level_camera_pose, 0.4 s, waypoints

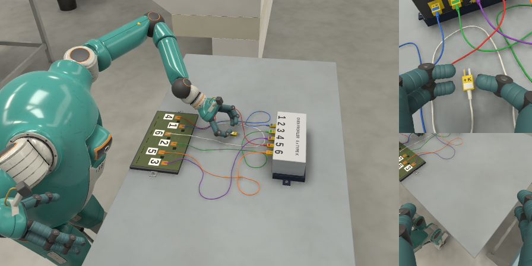R -317 655 536, 64 64 42, 53 3 -85, 126, tips 0 -75 146, 12 74 147, -12 74 147. L 78 892 1119, 75 64 -19, -43 24 -87, 23, tips 0 20 129, 12 -19 131, -12 -20 131. Base. Camera 923, -3 63 78, 100 5 0
R421664384564564542553503415126t500500500i500500500m500500500 L519723530575564481457524413023t500500500i500500500m500500500 B500500500

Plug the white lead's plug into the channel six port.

L520723530574564481456525414022t500499500
